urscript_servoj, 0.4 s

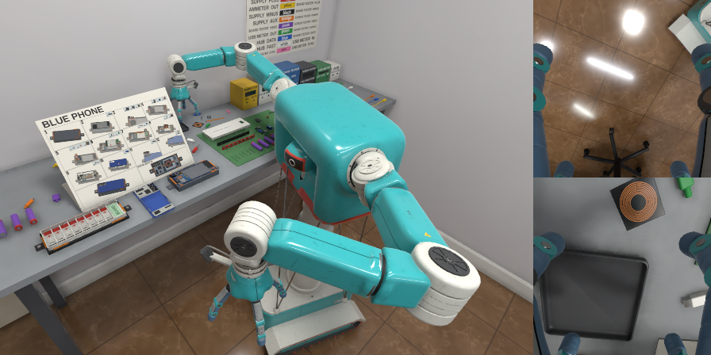R joints 40 98 -39 89 100 -85 -69, 406 -588 78, 0 0 -100, 27 96 0, 113, tips 0 -63 123, 63 0 123, 0 64 123, -63 0 123. L joints 71 90 -51 108 -78 97 -53, 423 413 155, 0 0 -100, 0 -100 0, 126, tips 0 73 123, 73 0 123, 0 -73 123, -73 0 123. Torso joints 323. Base. Camera 536 721 729, -31 -72 -62, -93 35 6
servoj([0.6983, 1.7136, -0.6826, 1.5526, 1.7465, -1.4818, -1.2117]) # right
rq_move(26) # right
set_thumb([0.000, -0.063, 0.123]) # right
set_index([0.063, 0.000, 0.123]) # right
set_middle([0.000, 0.064, 0.123]) # right
set_ring([-0.063, 0.000, 0.123]) # right
servoj([1.2324, 1.5642, -0.8919, 1.8812, -1.3559, 1.6989, -0.9234]) # left
rq_move(0) # left
set_thumb([0.000, 0.073, 0.123]) # left
set_index([0.073, 0.000, 0.123]) # left
set_middle([0.000, -0.073, 0.123]) # left
set_ring([-0.073, 0.000, 0.123]) # left
set_torso([0.323])
set_base([0.000, 0.000, 0.0000])

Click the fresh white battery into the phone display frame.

servoj([0.6993, 1.7114, -0.6829, 1.5511, 1.7449, -1.4826, -1.2117]) # right
set_middle([0.000, 0.063, 0.123]) # right
set_ring([-0.064, 0.000, 0.123]) # right
servoj([1.2323, 1.5630, -0.8923, 1.8800, -1.3570, 1.6983, -0.9238]) # left
set_base([-0.096, 0.000, 0.0042])
